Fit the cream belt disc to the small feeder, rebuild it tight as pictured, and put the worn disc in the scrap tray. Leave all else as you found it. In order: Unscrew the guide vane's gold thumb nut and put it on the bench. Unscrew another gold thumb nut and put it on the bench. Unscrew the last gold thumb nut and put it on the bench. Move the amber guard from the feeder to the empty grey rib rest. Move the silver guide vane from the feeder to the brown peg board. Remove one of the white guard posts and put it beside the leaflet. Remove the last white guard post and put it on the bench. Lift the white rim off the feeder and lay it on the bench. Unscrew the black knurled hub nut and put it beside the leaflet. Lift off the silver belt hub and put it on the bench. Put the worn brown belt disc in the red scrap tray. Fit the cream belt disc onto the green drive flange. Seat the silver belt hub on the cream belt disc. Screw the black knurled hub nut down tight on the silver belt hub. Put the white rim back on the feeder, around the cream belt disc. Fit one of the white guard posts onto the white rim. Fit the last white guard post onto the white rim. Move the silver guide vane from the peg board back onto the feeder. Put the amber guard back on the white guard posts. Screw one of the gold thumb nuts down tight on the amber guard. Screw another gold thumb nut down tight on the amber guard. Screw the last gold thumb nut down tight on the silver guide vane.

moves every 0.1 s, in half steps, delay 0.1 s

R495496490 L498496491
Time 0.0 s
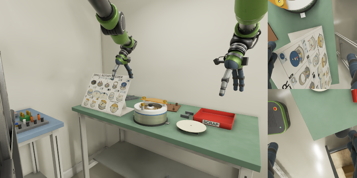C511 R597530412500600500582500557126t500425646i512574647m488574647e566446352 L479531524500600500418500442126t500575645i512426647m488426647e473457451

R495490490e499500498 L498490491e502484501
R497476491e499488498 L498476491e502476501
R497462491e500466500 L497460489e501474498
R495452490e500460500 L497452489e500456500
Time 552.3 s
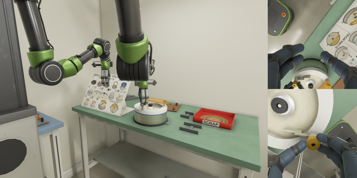C511 R511563481501600496529496404017t500481645i512516646m488516647e497502382 L456537502500600500511500599030t500524646i512476647m488477647e408511418

R499498498502366501500t500494500i500506500m500508499
R499498498501358502500t500496500m500506499
R497496497501356502500t500498501m500504500
R497496495499356502500
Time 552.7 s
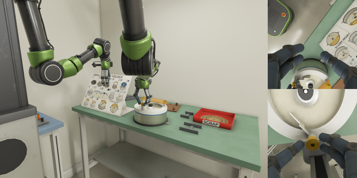C511 R511563481504600498584495446029t500476645i512521646m488522646e501498389 L456537502500600500511500599030t500524646i512476647m488477647e408511418

R499496496499356502500
R499496496499356502500
R499496496498358501500
R498496493498358501500
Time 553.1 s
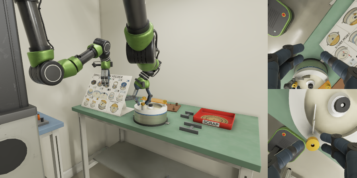C511 R511563481504600502596495526031t500475646i512523646m488524647e505488402 L456537502500600500511500599030t500524646i512476647m488477647e408511418

R498496493498358499500
R500496492498356499500
R500496492498356499500
R502496492498356499500
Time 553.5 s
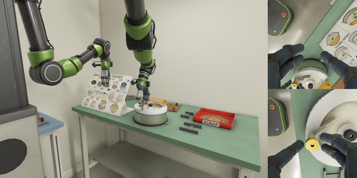C511 R511564481501600504547495588031t500475646i512523646m488524647e503476414 L456537502500600500511500599030t500524646i512476647m488477647e408511418

R502496494499356498500
R503496497501356498500
R503498497501356498500
R503498497501356498500
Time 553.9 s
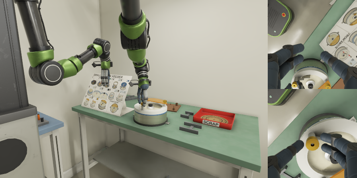C511 R511563481497600504466496594031t500475646i512523646m488524647e497477414 L456537502500600500511500599030t500524646i512477647m488477647e408511418

R503498497501356496500
R502498499503356497500
R502498499503356497500
R501498498502356499500
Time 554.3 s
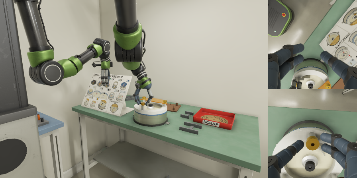C511 R512563481495600501408495538031t500475646i512523646m488524647e492490402 L456537502500600500511500599030t500524646i512477647m488477647e408511418

R501498498502356499500
R500498500502356499500
R500498500502356499500
R500498500504364499500
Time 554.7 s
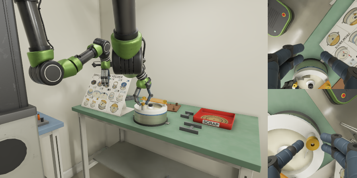C511 R511563481496600497410495457031t500475646i512523646m488524647e492499389 L456537502500600500511500599030t500524646i512477647m488477647e408511418

R502498501504404499500
R502498501506448500500
hold
hold
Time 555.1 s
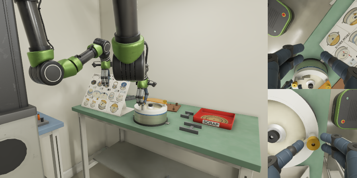C511 R512563481499600496451496413031t500475646i512523646m488524647e494503382 L456537502500600500511500599030t500524646i512477647m488477647e408511418

hold
R499498498500500500500
Rt500506500i500496501m500495500
R499498498500502500500
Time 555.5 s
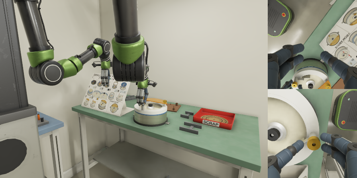C511 R512563481499600497453497412030t500476646i512523646m488524647e494503381 L456537502500600500511500599030t500524646i512476647m488477647e408511418

R499498496500504500500t500506500i500496500m500495500
R499498496500506500500t500506500i500494500m500495500
Rt500506500i500494500m500495500
R499500498500504500500t500501500i500495500m500494500
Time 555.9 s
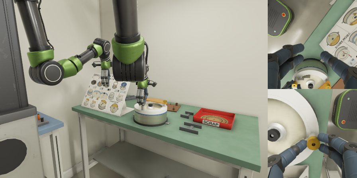C511 R512563481499600497451497413018t500483646i512517647m488518647e493503382 L456537502500600500511500599030t500524646i512477647m488477647e408511418

R499500498500516500500t500503499i500499499m500498499
R499500498500538500500t500507497i500496498m500496498
R499500496500568500500t500512495i500493497m500494497
R499500496499602502500t500513495i500492497m500492497
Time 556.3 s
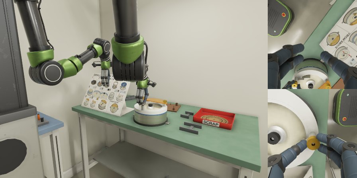C511 R512563481498600497440497420015t500483646i512515647m488516646e493503382 L456537502500600500511500599030t500524646i512477647m488477647e408511418

R500498494500626500500
R500498494500638500500
R500498494499642498500m500494498
R497498495498644499500
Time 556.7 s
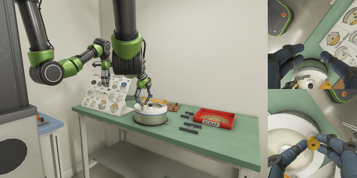C511 R512563481495600500403495477014t500484645i512515646m488515646e492499389 L456537502500600500511500599030t500524646i512477647m488477647e408511418

R497498495498644499500
R497498495498644499500
R497498495498644499500
R495498494498644499500
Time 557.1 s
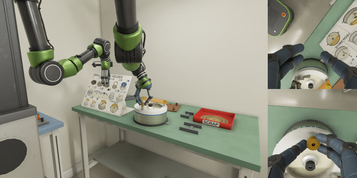C511 R512563481496600503417495556014t500484645i512515646m488515646e493489403 L456537502500600500511500599030t500524646i512477647m488477647e408511418

R495496494498644501500
R495496496498644501500
R495496496498644501500
R495496496499644502500
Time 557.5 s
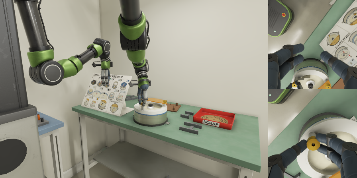C511 R511563480500600504485496599014t500484645i512515646m488515646e497477414 L456537502500600500511500599030t500524646i512477647m488477647e408511418

R497498497499644502500
R496498499501644502500
R496498499501644502500
R498498499501644502500
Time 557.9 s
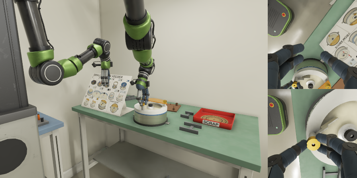C511 R511563480504600503562495578014t500484645i512515646m488515646e503477414 L456537502500600500511500599030t500524646i512477647m488477647e408511418

R498498501501644502500
R498498501501644502500
R499498502503644503500
R500498500503644503500
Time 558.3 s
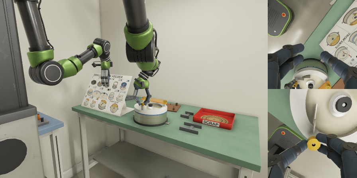C511 R511563481505600499600495507014t500484645i512515646m488515646e504489402 L456537502500600500511500599030t500524646i512477647m488477647e408511418

R500498500504644501500
R502498501502644501500
R502498499502644501500
R502498499504644499500
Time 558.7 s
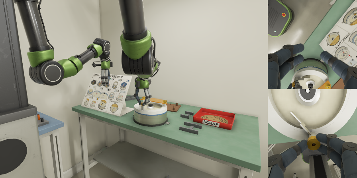C511 R511563481503600496572495431014t500484645i512515646m488516646e501498389 L456537502500600500511500599030t500524646i512476647m488477647e408511418

R501498498504618499500
R501498498504574499500
hold
hold
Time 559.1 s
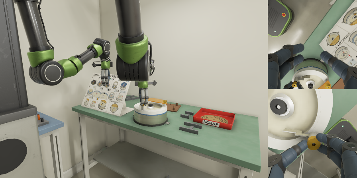C511 R511563481500600496519496402014t500484645i512515646m488516646e497503382 L456537502500600500511500599030t500524646i512476647m488477647e408511418

Rt500510496i500493498m500494498
hold
Rt500507497i500495498m500496498
Rt500502499i500498499m500498499
R499498496500494500500t500499500i500501500m500501500
R499498498500474500500t500498500i500502500m500502500
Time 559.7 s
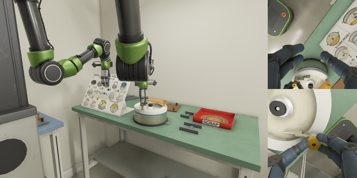C511 R511563481501600496517496402015t500484645i512516646m488516646e497503381 L456537502500600500511500599030t500524646i512476647m488477647e408511418

R499498498500448500500t500497500i500503500m500503500
R499498498500414500500t500496500i500504500m500505500
R499498496500386500500t500493500i500506500m500506500
R499498498501368502500i500504500m500504500
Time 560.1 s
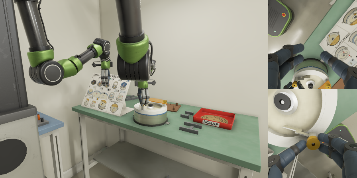C511 R511564481502600496541495409022t500480646i512519646m488519646e498502383 L456537502500600500511500599030t500524646i512477647m488477647e408511418

R499498498501360502500t500497500
R497496497501356502500i500501500
R497496497499356502500
R497496495499356502500
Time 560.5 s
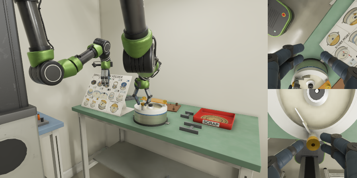C511 R511564481504600499593496464031t500475646i512523647m488523646e502496392 L456537502500600500511500599030t500524646i512477647m488477647e408511418

R499496496499356502500
R500496494499356502500
R500496494498356501500
R500496494498358499500
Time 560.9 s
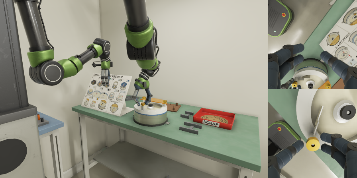C511 R511564481503600503589496545031t500475646i512523647m488523646e505485406 L456537502500600500511500599030t500524646i512477647m488477647e408511418

R500496494498358499500
R500496494498356499500
R502494494499356498500
R502494494501356498500
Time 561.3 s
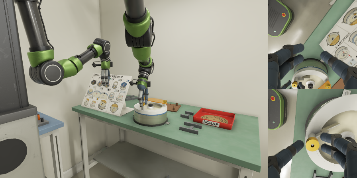C511 R511564481500600504527496596031t500475646i512523647m488523646e502473417 L456537502500600500511500599030t500524646i512477647m488477647e408511418

R502496494501356498500
R504498495501356498500
R503498497501356496500
R503498497501356496500
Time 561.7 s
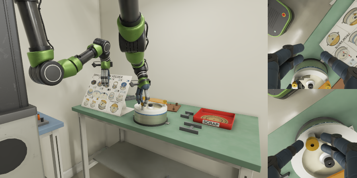C511 R511563481496600503447495585031t500475646i512523647m488523646e496480412 L456537502500600500511500599030t500524646i512477647m488477647e408511418

R502498499501356496500
R502498499501356498500
R502498501502356499500
R500498500502356499500
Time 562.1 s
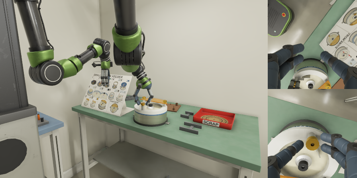C511 R511563481495600499402495518031t500475646i512523647m488523646e492492399 L456537502500600500511500599030t500524646i512476647m488477647e408511418

R500500500504356499500
R500498500504356499500
R500498500504364499500
R502496501504404499500
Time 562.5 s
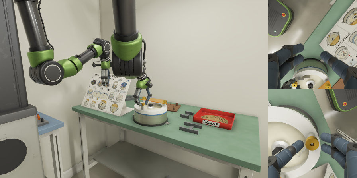C511 R511564481497600496421495439031t500475646i512523647m488523646e492500387 L456537502500600500511500599030t500524646i512476647m488477647e408511418

R502498501504448499500
hold
hold
R499498498
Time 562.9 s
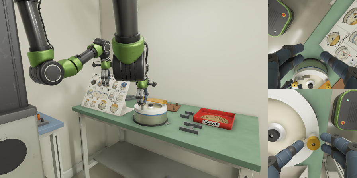C511 R512563481499600496453496412031t500475646i512523647m488523646e494503382 L456537502500600500511500599030t500524646i512477647m488477647e408511418

R499498498
hold
Rt500504500i500496500m500497500
Rt500505500i500495500m500496500
R499498496500502500500t500505500i500495500m500496500
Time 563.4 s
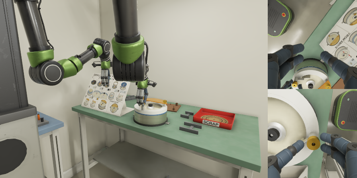C511 R511563481499600497453496412028t500477646i512521647m488522646e494503382 L456537502500600500511500599030t500524646i512476647m488477647e408511418

R499498496500504500500t500505500i500495500m500496500
R499498496500506500500t500505500i500495500m500496500
Rt500505500i500495500m500496500
R499498498502508501500t500500499i500498500m500496500
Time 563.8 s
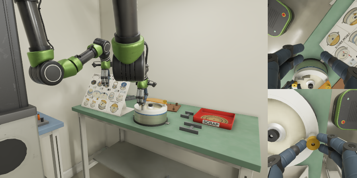C511 R511563481499600496451496413018t500482646i512516647m488517646e493503382 L456537502500600500511500599030t500524646i512476647m488477647e408511418

R501498498502526501500t500502499m500500501
R501498496500550500500t500506498i500496498m500498499
R501498496500586500500t500511497i500493498m500495498
R499500496500614500500t500512496i500491497m500492497
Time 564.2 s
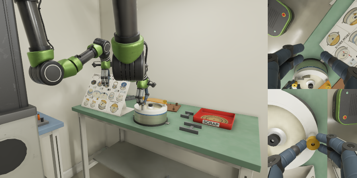C511 R512563481498600497436496423016t500483645i512515647m488516647e493503383 L456537502500600500511500599030t500524646i512476647m488477647e408511418

R499498496500634500500i500492497m500493497
R499498496500640500500
R499498496498644499500
R497498495498644499500
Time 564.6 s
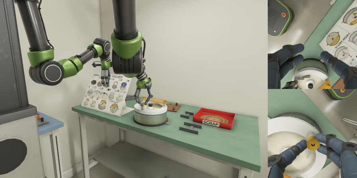C511 R512563481495600500401495487014t500483645i512514646m488515646e492498391 L456537502500600500511500599030t500524646i512476647m488477647e408511418

R497498495498644499500m500495498
R497498495498642499500
R497498495498642499500
R497496495498642501500
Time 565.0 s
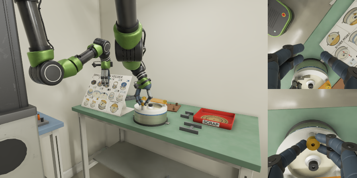C511 R512564481497600504423495564014t500483645i512514646m488515646e493488404 L456537502500600500511500599030t500524646i512477647m488477647e408511418

R497496495498644501500
R495496494498644501500
R495496496498644501500
R495496496499644502500
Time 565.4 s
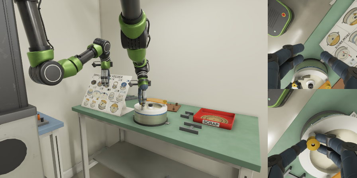C511 R511564480501600504495496600014t500483645i512514646m488515646e498476415 L456537502500600500511500599030t500524646i512477647m488477647e408511418

R497498497501644504500
R497498497501644502500
R496498499501644502500
R496498499501644502500
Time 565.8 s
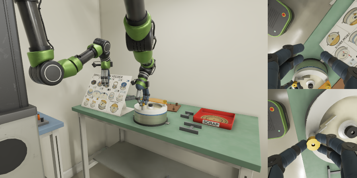C511 R511564481504600502570495571014t500484645i512514646m488515646e503478413 L456537502500600500511500599030t500524646i512476647m488477647e408511418

R498498499503644503500
R498498499503644503500
R498498499503642503500
R500498500501642502500
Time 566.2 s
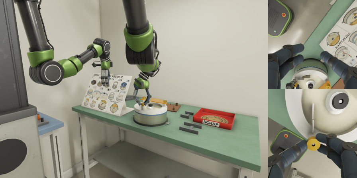C511 R511564481505600499600495496014t500484645i512515646m488515646e504490400 L456537502500600500511500599030t500524646i512476647m488477647e408511418

R500498500502642501500
R500498500502644501500
R501498498502644499500
R501498498504636499500
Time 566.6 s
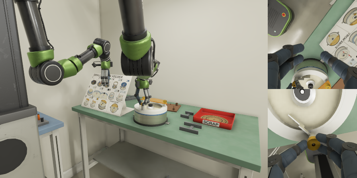C511 R511564481503600496565495424014t500484645i512515646m488515646e500499387 L456537502500600500511500599030t500524646i512476647m488477647e408511418

R501498498504596499500
hold
R499498498
R499498498500504500500
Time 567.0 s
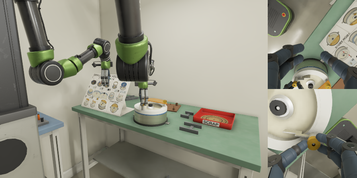C511 R511564481500600497518497402014t500484645i512515646m488515646e497503381 L456537502500600500511500599030t500524646i512476647m488477647e408511418

hold
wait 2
Rt500505498i500496499m500496499
R499498498500494500500t500501500i500499500m500499500
R499498498500474500500t500498500i500501500m500502500
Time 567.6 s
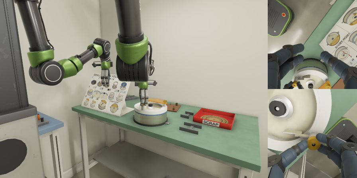C511 R511564481500600497517497402014t500484645i512515647m488516646e497503381 L456537502500600500511500599030t500524646i512476647m488477647e408511418

R497498497500450500500t500497500i500503500m500503500
R497500495500414500500t500496500i500504500m500504500
R497500495500386500500t500494500i500506500m500506500
R499498498500366500500t500494500m500504500
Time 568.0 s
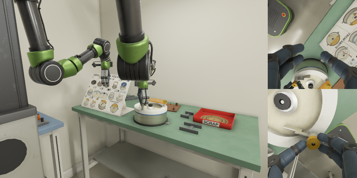C511 R511564481502600496541496409021t500480645i512518647m488518646e498502383 L456537502500600500511500599030t500524646i512476647m488477647e408511418

R499498498502358501500t500497500m500503500
R499496498501356502500
R499496496499356502500
R499496496499358502500
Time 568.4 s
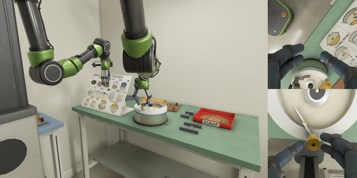C511 R511564481505600499593495465030t500476646i512523647m488523646e502496392 L456537502500600500511500599030t500524646i512476647m488477647e408511418

R499496496499358502500
R497496495498356501500
R500496494498356501500
R500496494498356499500
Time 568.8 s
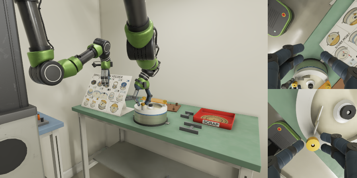C511 R511564481504600503589495545030t500476646i512523647m488523646e505485406 L456537502500600500511500599030t500524646i512476647m488477647e408511418

R500496492498358499500
R500494494498356499500
R502494494498356499500
R502494494501356498500
